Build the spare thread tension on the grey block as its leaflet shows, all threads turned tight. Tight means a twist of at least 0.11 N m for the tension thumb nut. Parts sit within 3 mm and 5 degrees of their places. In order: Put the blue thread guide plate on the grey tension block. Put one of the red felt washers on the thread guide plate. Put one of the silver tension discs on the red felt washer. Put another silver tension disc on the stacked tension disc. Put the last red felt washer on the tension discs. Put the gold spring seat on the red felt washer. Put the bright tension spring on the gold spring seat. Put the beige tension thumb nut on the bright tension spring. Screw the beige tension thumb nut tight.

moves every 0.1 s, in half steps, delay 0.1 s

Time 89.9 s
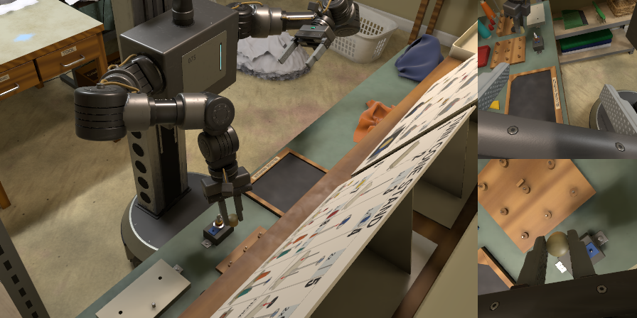C544 R503722425518594472409506460025e438638422 L545672529443548434444536575110e599680621

R464504534494494508500e506484509
R477508523495496505500e505490503
R485512514497496503500
R492512510
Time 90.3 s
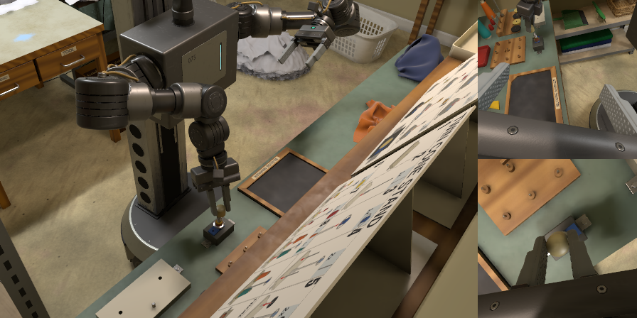C544 R497724431515594469410500457025e439636424 L545672529443548434444536575110e599680621

R497506505
hold
hold
R498500501502500501500
R498502501505500503500
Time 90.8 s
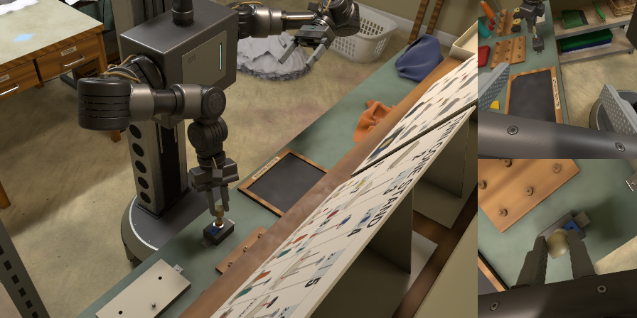C544 R497725431515594469410500456025e439636423 L545672529443548434444536575110e599680621

R500504500
R500506500
R500506500
R501506502
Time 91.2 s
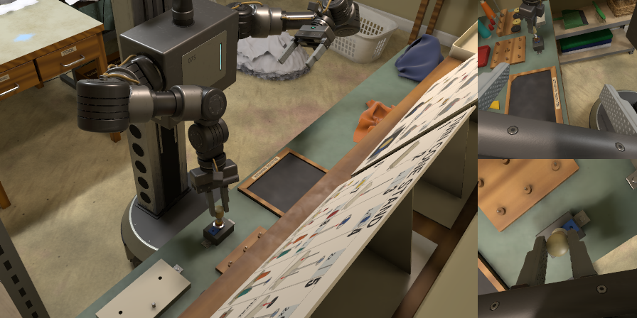C544 R497726431514595471410500456025e439637423 L545672529443548434444536575110e599680621

R500508500
R500510500
hold
hold
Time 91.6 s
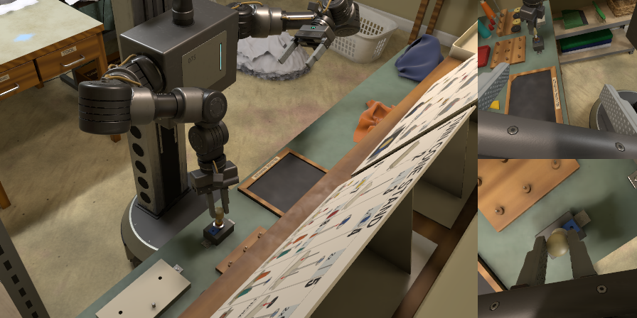C544 R497727432514595471410500456025e440638423 L545672529443548434444536575110e599680621

R500502500501500502510
R500502500500500500508
R500502500500500500500
hold
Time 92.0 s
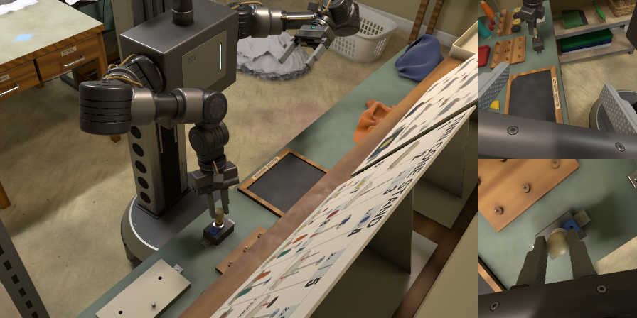C544 R497727432514595471410500456029e440638423 L545672529443548434444536575110e599680621

R500500500502498501500
R499500502510492508500
R499500502518484514500
R499502502524478514500
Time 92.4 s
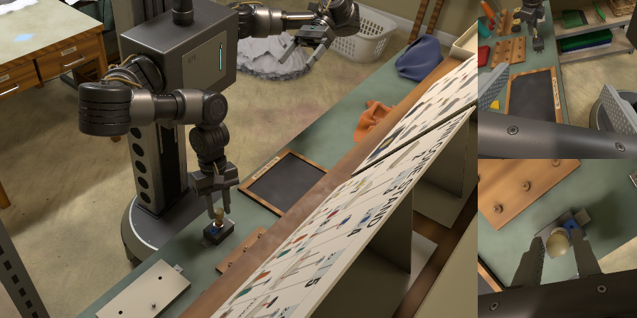C544 R496728432511596476412499453033e439639422 L545672529443548434444536575110e599680621

R499502502527476516500
R499500502525478516500
R499500502523474515500
R499502502513450511500e507496502
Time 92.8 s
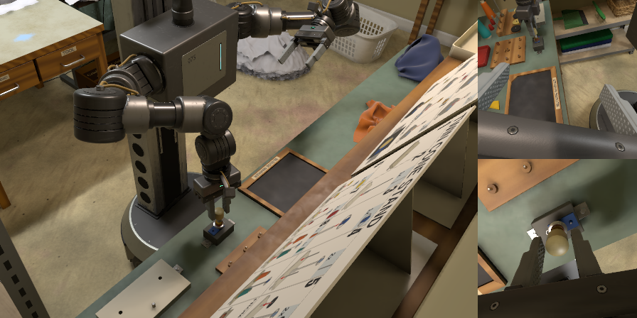C544 R496728432503600495421499438033e438641421 L545672529443548434444536575110e599680621

R499500502505424505500
R500498500500410500500
R500500500500408500500
R500500500500408500500e501492504
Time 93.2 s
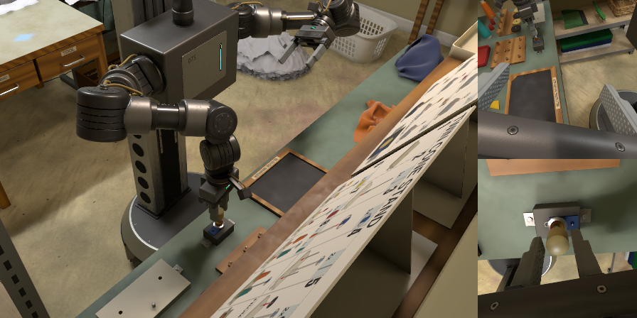C544 R496728432500600500464500407033e439641421 L545672529443548434444536575110e599680621

R500500500500408500500
R500498500500408500500
R498500501500414500500
R500500500500444500500e501492504
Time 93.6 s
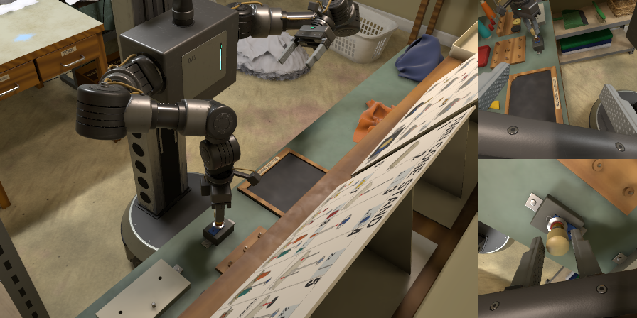C544 R496728432500600500529500404033e439639422 L545672529443548434444536575110e599680621

R500500500500478500500
hold
hold
hold
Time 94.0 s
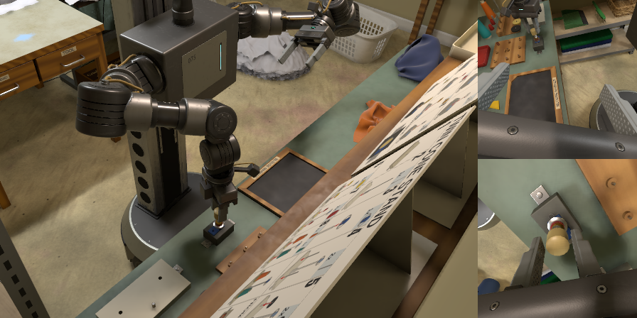C544 R496728433500600500545500411033e439638422 L545672529443548434444536575110e599680621

R500500500500500500487
R500500500
hold
hold
hold
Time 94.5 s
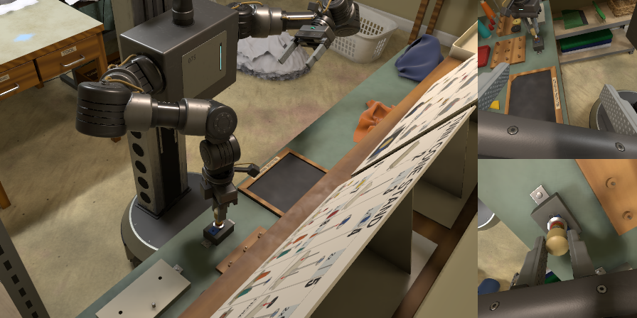C544 R496728432500600500545500411026e439638422 L545672529443548434444536575110e599680621

R500500500500500500493
R500500500500524500504
R500500500500566500500
R500500500500598500500
R500500500500610500500e499504498
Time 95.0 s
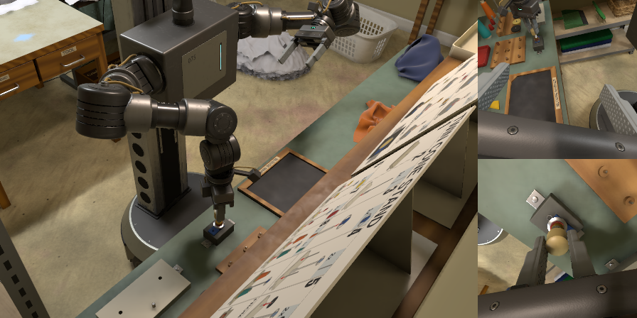C544 R496728432500600500507500400025e439640421 L545672529443548434444536575110e599680621

R500500500500610500500
R500500500500610500500
R500500500500610500500
R500500500498610501500e502502499
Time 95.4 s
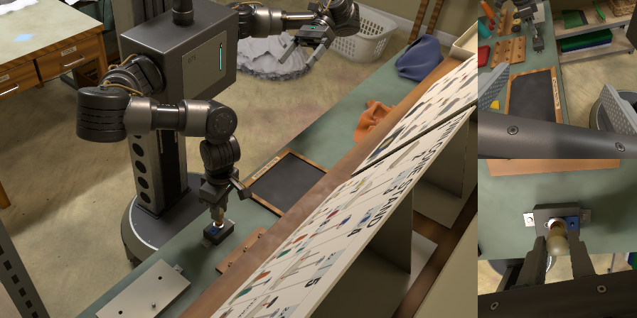C544 R496728432500600500433500425025e439641421 L545672529443548434444536575110e599680621

R500500500498610501500
R500500500500612500500
R500500500500610500500e499504498
R500500500500612500500
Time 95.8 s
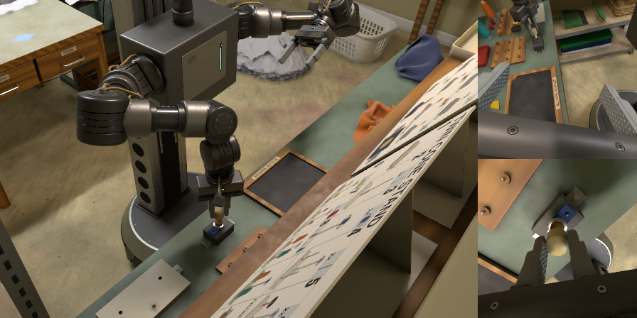C544 R496728432500600500400500496025e439642420 L545672529443548434444536575110e599680621

R500500500500610500500
R500500500500612500500e499504498
R500500500498610501500
R500500500498608501500e502494501
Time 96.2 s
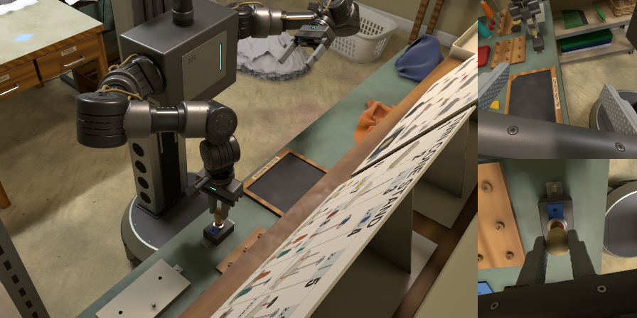C544 R496728432500600500427500568025e439643420 L545672529443548434444536575110e599680621

R500500500500610500500e500486506
R500500500499612498500
R500500500500612500500e500500500
R500502500500610500500
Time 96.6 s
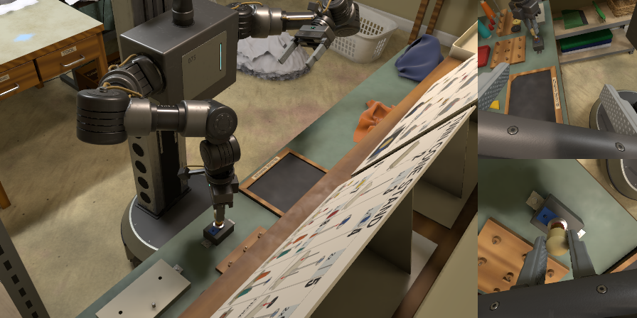C544 R496728432500600500498500600025e439642420 L545672529443548434444536575110e599680621

R500502500500610500500
R500502500500610500500e499504498
R500502500498588501500
R500500500498544501500
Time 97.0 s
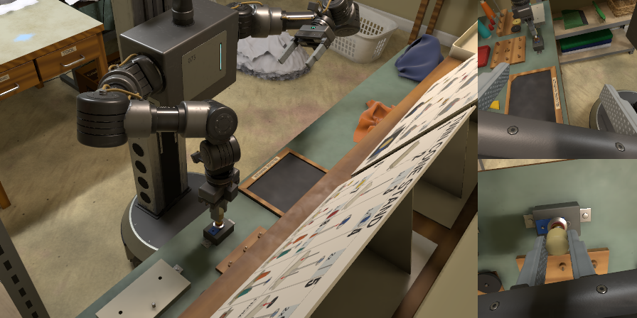C544 R496728432500600500566500575026e439643420 L545672529443548434444536575110e599680621

R500500500500512500500
hold
hold
R500500500500500500510
R500500500500500500506
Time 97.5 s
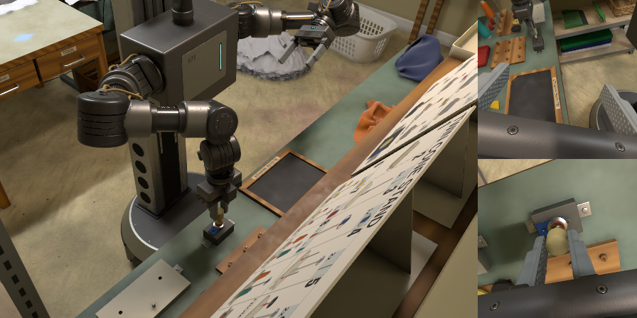C544 R496728432499600500570500571025e439643420 L545672529443548434444536575110e599680621

hold
hold
hold
hold
R500500500500476500500
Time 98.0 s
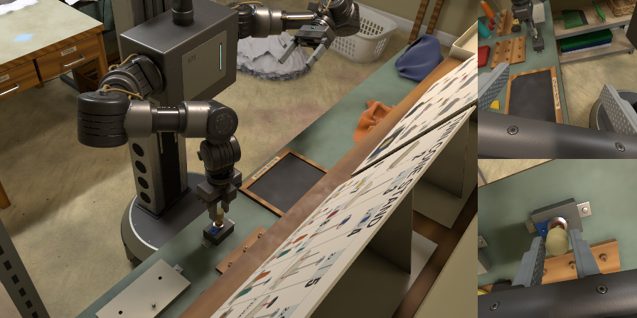C544 R496728432499600500570500571031e439643420 L545672529443548434444536575110e599680621

R500500500500432500500
R500500500500398500500e499494502
R498500501500386500500
R499500502500386500500
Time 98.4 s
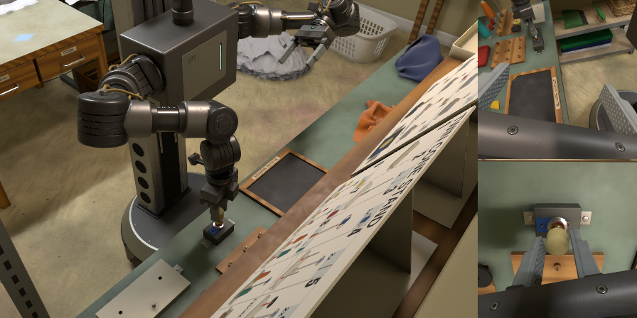C544 R496728432500600500525500597031e439642420 L545672529443548434444536575110e599680621

R500500500500388500500e501492504
R500500500500386500500
R500500500500386500500
R500500500500386500500e501492504
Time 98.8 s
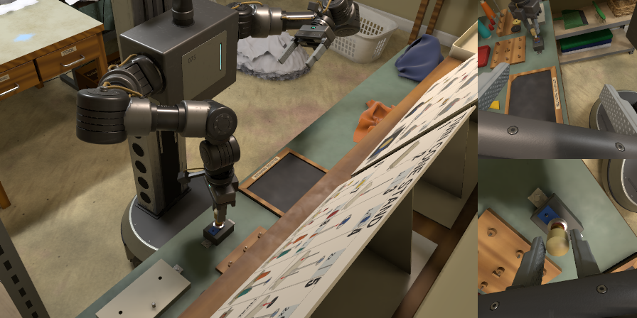C544 R496728432500600500446500584031e439641421 L545672529443548434444536575110e599680621

R500500500500386500500
R500498500500386500500
R500500500500386500500e502492506
R500500500500386500500
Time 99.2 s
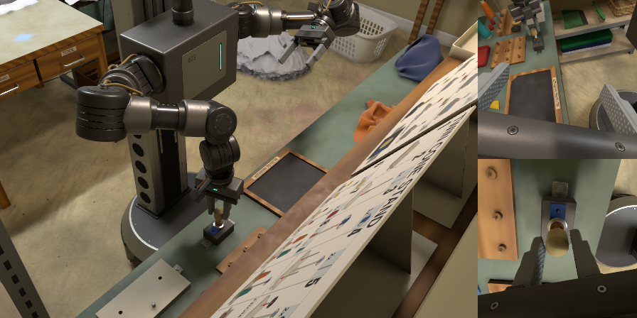C544 R496728432500600500401500517031e439640421 L545672529443548434444536575110e599680621

R500498500500386500500
R500498500500386500500
R500500500500386500500e503490505
R500500500500388500500
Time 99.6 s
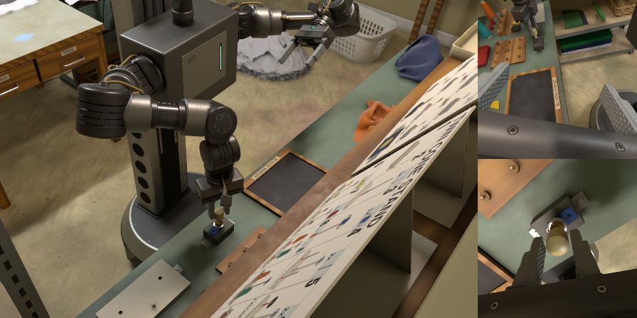C544 R496728432500600500420500440031e439638422 L545672529443548434444536575110e599680621

R498500501500384500500
R498500501500384500500
R500500500500384500500e499508496
R500500500500386500500
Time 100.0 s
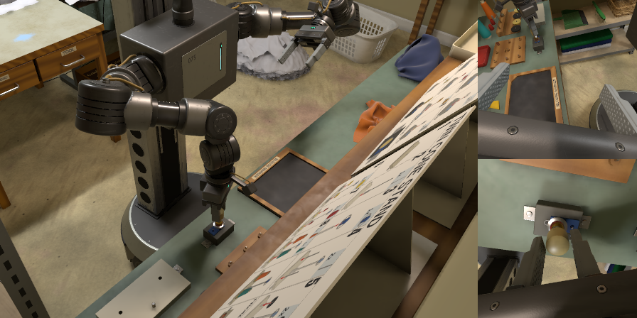C544 R496728432500600500491500400031e439638422 L545672529443548434444536575110e599680621

R500500500500386500500
R500500500500386500500
R500500500500386500500e501492504
R500500500500388500500
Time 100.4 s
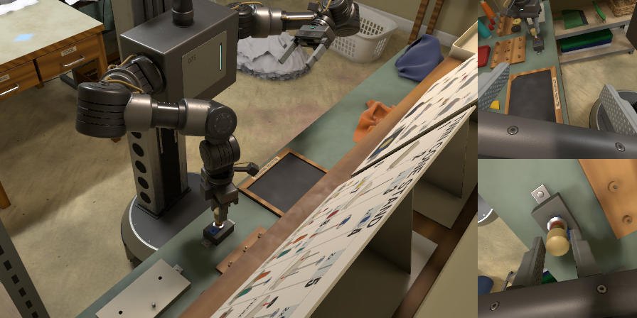C544 R496728432500600500567500426031e439638422 L545672529443548434444536575110e599680621

R500500500501386502500
R500500500501386502500
R500500500500386500500e499508496
R500498500500410500500
